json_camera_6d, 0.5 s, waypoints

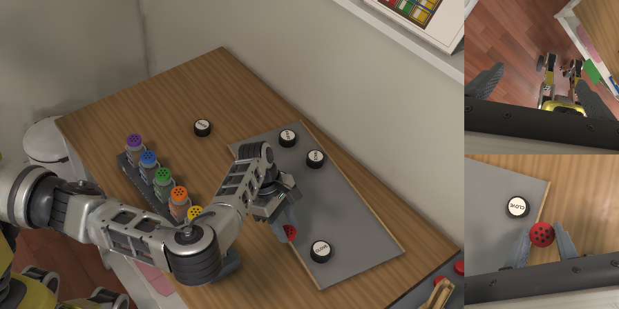R 125 169 1247, 37 79 50, -57 61 -55, 37. L -660 -262 1328, 0 67 74, 95 23 -21, 110. Base. Camera 1973, 0 -67 -74
{"right": {"position": [0.125, 0.169, 1.247], "rotation": [0.736, 0.078, -0.673, -0.567, 0.615, -0.548], "gripper": 0.037}, "left": {"position": [-0.660, -0.262, 1.328], "rotation": [0.310, -0.704, 0.639, 0.951, 0.228, -0.210], "gripper": 0.110}, "base": [0.000, 0.000, 0.000]}

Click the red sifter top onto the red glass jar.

{"right": {"position": [-0.011, 0.153, 1.216], "rotation": [0.501, 0.254, -0.828, -0.827, 0.422, -0.371], "gripper": 0.000}, "left": {"position": [-0.660, -0.262, 1.328], "rotation": [0.310, -0.704, 0.639, 0.951, 0.227, -0.210], "gripper": 0.110}, "base": [0.000, 0.000, 0.000]}
